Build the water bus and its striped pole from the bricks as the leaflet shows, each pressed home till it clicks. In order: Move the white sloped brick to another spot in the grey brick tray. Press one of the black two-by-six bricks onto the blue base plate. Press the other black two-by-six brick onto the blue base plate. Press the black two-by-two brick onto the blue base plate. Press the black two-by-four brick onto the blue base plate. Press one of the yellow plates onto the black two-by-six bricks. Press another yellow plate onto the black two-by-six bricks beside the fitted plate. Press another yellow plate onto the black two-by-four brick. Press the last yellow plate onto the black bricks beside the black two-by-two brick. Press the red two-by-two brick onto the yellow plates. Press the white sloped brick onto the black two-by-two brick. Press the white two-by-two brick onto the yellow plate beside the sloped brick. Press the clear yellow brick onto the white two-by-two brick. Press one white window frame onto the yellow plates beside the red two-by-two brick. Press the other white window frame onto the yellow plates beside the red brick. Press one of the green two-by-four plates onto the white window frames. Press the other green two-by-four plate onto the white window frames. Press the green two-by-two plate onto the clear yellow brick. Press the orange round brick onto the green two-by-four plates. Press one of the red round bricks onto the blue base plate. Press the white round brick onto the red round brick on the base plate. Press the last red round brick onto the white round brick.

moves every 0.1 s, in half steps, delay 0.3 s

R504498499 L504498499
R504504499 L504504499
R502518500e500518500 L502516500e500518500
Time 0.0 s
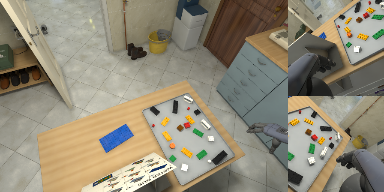C555 R638679314500600500446500584096t515488623i521606624m504606625r487607622l472604602e645675235 L575690242500600500554500416096t515512623i521394624m504394625r487393622l472396602e578692164

R502532500e500534500 L502532500e498534500
R502544500e502544500 L502546500e506544497
R502548500e504546497 L502548500e511546494
R504544499e502544500 L504542499e506542497
R506538499e500540500 L504538497e500540500
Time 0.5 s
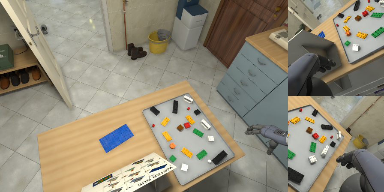C555 R638685314500600500446500584096t515488623i521606624m504606625r487607622l472604602e645679235 L575695242501600500554500416096t515512623i521394624m504394625r487393622l472396602e579696164

R504538499e500540500 L504538497e500540500
R502538500e498538500 L502538500e498540502
R502528500e493532503 L502528500e485534507
R504512499e493518505 L502512500e479518510
R504502499 Le489504504
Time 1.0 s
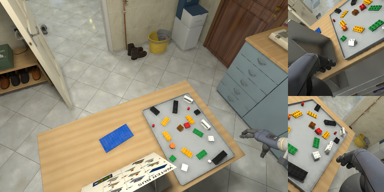C555 R638697314500600500446500584096t515488623i521606624m504606625r487607622l472604602e646691235 L575708242501600500554500416096t515512623i521394624m504394625r487393622l472396602e581707163

hold
hold
hold
hold
Li499500500m500505500r500501500
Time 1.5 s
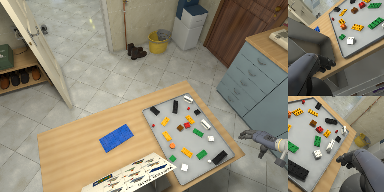C555 R639699314500600500446500584096t515488623i521606624m504606625r487607622l472604602e645695235 L575710242501600500554500416096t515512623i521394624m504394625r487393622l472396602e578712164

Li497500500m500529496r500518501l500505503
Li496500500m501553477r501548490l503533506
Li495500500m502553460r502563461l507560489
Lm502531455r502544449l507557460
Lm501511471r501517457l502530455
Lm500501489r501502480l500505471
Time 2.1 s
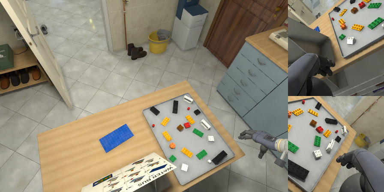C555 R639699314500600500446500584096t515488623i521606624m504606625r487607622l472604602e645695235 L575710242501600500554500416087t515512623i518394624m504425620r488415622l473406607e578712164

Lm500501497l501499489
Lr500500498l501500496
Lr500500499
Ll500500498
hold
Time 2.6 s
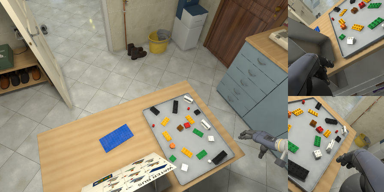C555 R639699314500600500446500584096t515488623i521606624m504606625r487607622l472604602e645695235 L575710242501600500554500416072t515512623i515395624m506456576r490460567l478461563e578712164

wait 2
R511500504 L501502508500496500500t500494502i500512502
R523500512 L500508520500492500500t500488501i500517498
R541500525 L494514542500486502500i500516496
R558500536 L490520563500478502500t500489499i500512487
R574500547 L485526582500470500500t500491495i501512485
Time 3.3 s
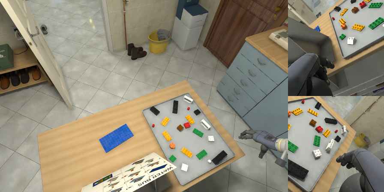C555 R640699315500600500446500584096t515488623i521606624m504606625r487607622l472604602e645695236 L574711243501600500556500417065t515510624i515402625m506457575r490460566l478461559e578712164

R588500555e495482582 L481532595500466500500t500489488i501511488e467486586
R594500558e501478591 L482534599500464502500t501488484i501503495e472482591
R594498556e514480595 L480532599502462502500t500490487i500502499e481480593
R594500556e524482595 L480532599502464502500t499496499i500504499e489478594
R592500556e532480592 L482534597502466502500t500492503i502512496m500500497r500499498l501499498e497476592
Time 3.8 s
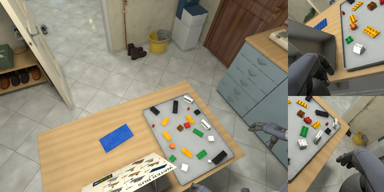C555 R658700327500600500446500584096t515488623i521606624m504606625r487607622l472604602e644693251 L570718264501600499575499433034t516490617i516425608m506457575r490460566l478461559e571710181

R585500551e536482583 L483534585502468502500t500498498i500501500m500499500r500499500l501500500e505476580
R576498545e538484570 L485532572502474502500t501500495l500500501
R562498535e533486555 L488532553502480500500i499494502m500500501r500500501
R546498526 L490532534502486500500t500500498
R530498517 L495526515
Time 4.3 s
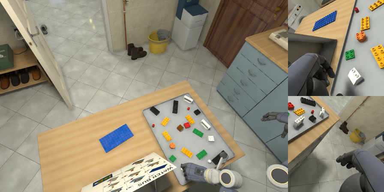C555 R682700342500600499446500584096t515488623i521606624m504606625r487607622l472604602e651688277 L565728290500600499592500461021t516480609i517430606m506456573r490459565l479461559e569704206

R518498509 L499518504
R509498502
L499502496
hold
hold
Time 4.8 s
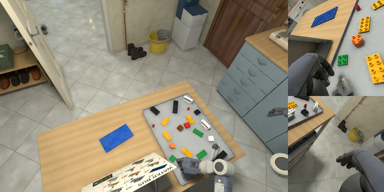C555 R692700348500600500446500584096t515488623i521606624m504606625r487607622l472604602e658685287 L563735297500600500595500468024t516480606i516426608m506457574r490459566l478461560e571702214

hold
hold
R501498496 L502498498
hold
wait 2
L499506496500498500500
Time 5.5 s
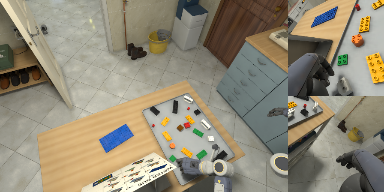C555 R692700348500600500446500584096t515488623i521606624m504606625r487607622l472604602e658685288 L563735297500600500595500468024t516480606i516426608m506457574r490459566l478461560e571703213

L497514496
L497522496
L498528498
L500526498
L502520498
L502512498
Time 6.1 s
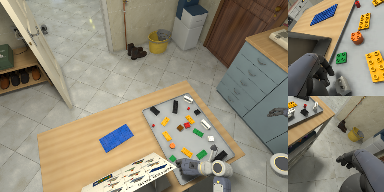C555 R692700348500600500446500584096t515488623i521606624m504606625r487607622l472604602e658685287 L563739297500600500595500469024t516480606i516426608m506457574r490459566l478461560e572704212

L500506498
L500502498
hold
hold
Lt501496500i501505500
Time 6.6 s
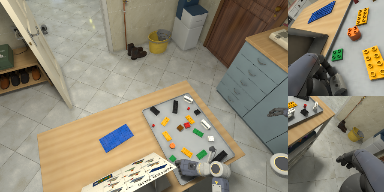C555 R692700348500600500446500584096t515488623i521606624m504606625r487607622l472604602e658685287 L562743297500600500595500469024t516480606i516426608m506457574r490459566l478461560e573705211

hold
Li501505500
Lt500497500i500505500
Li500505500
Lt500499500i500503499
Lt501492497i502509495m500500498r500500497l501500498
Lt502485494i503514492m500500497
L502496498t501483494i503516492m500500497r500500497l501499497
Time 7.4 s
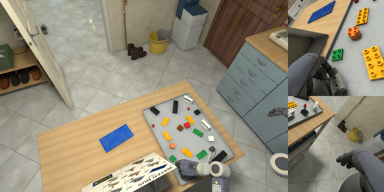C555 R692700348500600500446500584096t515488623i521606624m504606625r487607622l472604602e658685287 L562743297500600500595500469016t517476606i517433608m506457574r490459566l478461560e573705211

L502488498t501481493i503518491m500500497r500500497l501500497
L501478506500502500500m500500497r500500497
L502472520500510500500t501481492m500500497r500500497l500500498
L505476536500518500500m500500497r500500497l500500498
L507482550500524500500
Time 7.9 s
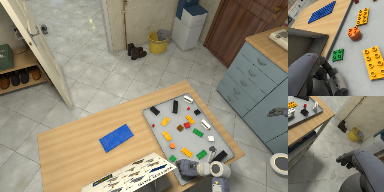C555 R692700348500600500446500584096t515488623i521606624m504606625r487607622l472604602e658685287 L563742297500600500595500469015t518475607i517433608m506457570r490459563l479460557e573705211

L507490558500530500500m500500497r500499497l500499498e490470534
L508494564500534502500
L508496562500534502500
L506498556502532500500m500499498r499499499l500499498
L505498550502530500500
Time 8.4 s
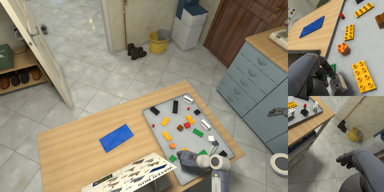C555 R692700348500600500446500584096t515488623i521606624m504606625r487607622l472604602e658685287 L564737308500600500588500452015t518475607i517433608m506456566r490459559l479460553e571699218

L507500546502528500500
L506500544502526500500i504519491m500499499r500499499
L504500542500522500500
L505502540500520500500
L505504536502518500500
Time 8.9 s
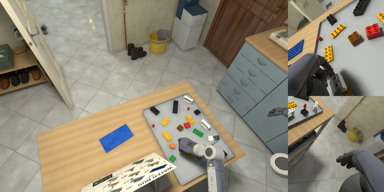C555 R692700348500600500446500584096t515488623i521606624m504606625r487607622l472604602e658685288 L565737324500600500570500428015t518475607i517433608m506456563r490458557l478459551e571693226

L503508528502516500500
L502512524502512500500
L503516516502508500500
L501518506500504500500
L502516500
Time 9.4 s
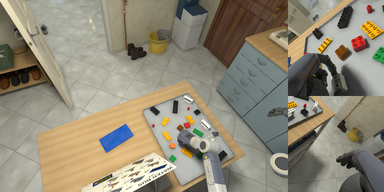C555 R692700348500600500446500584096t515488623i521606624m504606625r487607622l472604602e658685288 L566739335500600500555500416015t517475607i522434609m506455562r490457556l478459551e574688233

L502510498
Lt503482491i499519489l500499500
hold
hold
hold
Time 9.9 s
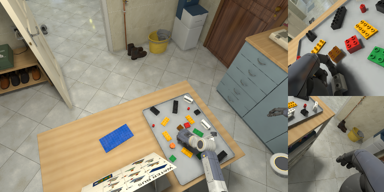C555 R692700348500600500446500584096t515488623i521606624m504606625r487607622l472604602e658685288 L567743337500600500552500414015t517474607i522434609m506455562r490457556l478459551e577688235

L500500498t503490496i493514492
Lt501500500i499500500
Lt501502500i501499500
Lt500503500i503497500
Lt500505501i502497500
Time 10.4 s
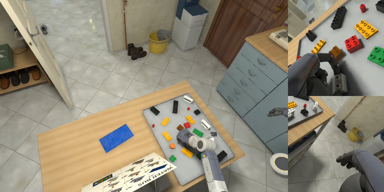C555 R692700348500600500446500584096t515488623i521606624m504606625r487607622l472604602e658685288 L567743337500600500552500414015t515474607i528434609m506455562r490457556l478458551e577688235

Lt499507500i500491500m500501503r500501502l500501502
Lt499510502i495487502m500501506r500503503l500501503
Lt499507502i490490502r500502506l500501504
Li490495501m500500506r500501504l501502506
Lm500500505
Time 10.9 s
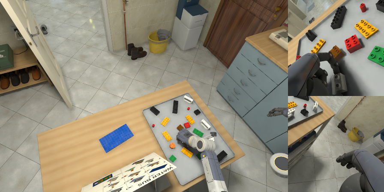C555 R692700348500600500446500584096t515488623i521606624m504606625r487607622l472604602e658685288 L567743337500600500552500414023t516480608i529429609m506455563r490458556l478458551e577688235

L501496496i496500500m500501505r500500502l501500502
L501490496r500500502l500500502
L501478496500502500500r500500502
L503466495500504500500i499501500m500500501r500500502e488488500
L511464492500510500500r500500502e485490495
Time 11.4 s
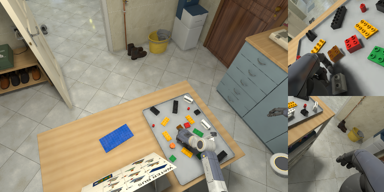C555 R692700348500600500446500584096t515488623i521606624m504606625r487607622l472604602e658685288 L567743337500600500552500414034t515487610i517419611m506456572r490460562l478460558e577688235

L522472486500518500500r500500502l501500500
L531482482500526500500
L539488478500532500500
L540492476500534500500
L542496476500536500500
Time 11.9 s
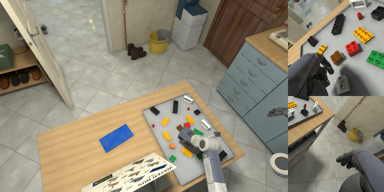C555 R692700348500600500446500584096t515488623i521606624m504606625r487607622l472604602e658685288 L569736336500600500545500410033t515487610i515420611m506457574r490460565l478461559e573687233

L540498476500536500500
L538498476500536498500
L539498478500536498500
L539498478500536500500e492500491
L541498478500536500500
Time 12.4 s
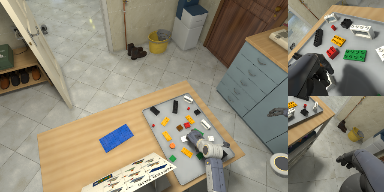C555 R692700348500600500446500584096t515488623i521606624m504606625r487607622l472604602e658685288 L580734330499600500514500401033t515487610i515420611m506457574r490460566l479460559e571692227

L539498478500536500500
L538500476498536498500
L539498478498536498500
L539496478500536500500
L541498478500536500500
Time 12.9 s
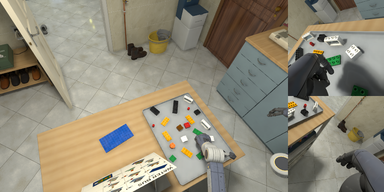C555 R692700348500600500446500584096t515488623i521606624m504606625r487607622l472604602e658685288 L591734325499600500479500402033t515487610i515420611m506457574r490460566l479460559e569693224

L541498478500536500500
L540498476500536500500
L540500476500536498500
L540504476498536498500
L539506478500532500500e504494511
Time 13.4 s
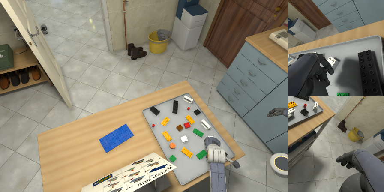C555 R692700348500600500446500584096t515488623i521606624m504606625r487607622l472604602e658685288 L602734319499600500447499415033t515487610i515420611m506457574r490460566l479460559e570694224

L535508481500528500500
L528512485500524500500
L520520486500518500500
L512524490500510500500
L507520495
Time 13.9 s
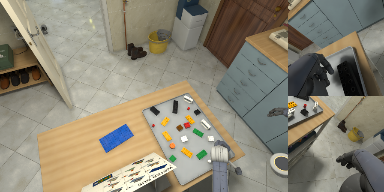C555 R692700348500600500446500584096t515488623i521606624m504606625r487607622l472604602e658685288 L612735313499600500423499436033t515487610i515420611m506457574r490460566l479460559e571694225

L502514498
hold
Li500499500
hold
Lt502501501
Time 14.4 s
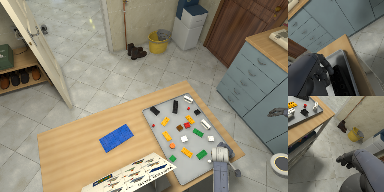C555 R692699348500600500446500584096t515488623i521606624m504606625r487607622l472604602e658685287 L616739312499600500417499444033t514486609i515420611m506457574r490460566l479460559e573695226

Lt501497500i500502500
Lt502491498i501508498m500500497r500500498l500500498
Lt502486497i502513496r500500497
Lt502485497i502514496m500500497l501500497
Lm500500497r500500497
Li501513496m500500497r500500497l501499498
L499506496t501486497m500500497l500500498
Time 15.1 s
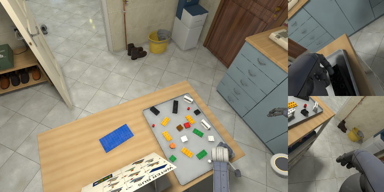C555 R692700348500600500446500584096t515488623i521606624m504606625r487607622l472604602e658685287 L616739312499600500417499444032t515486608i516421610m506457572r490460564l479460558e573695226

L499498496m500500497r500500497l500500498
L498482498500498498500t502487498m500500497l500500498
L494460499500494498500t502490498m500500497r500499497l500499498
L484444501500486500500t500509501i499490501m500500506r500500504l500501504
L474442501500478500500m500500506r500500505
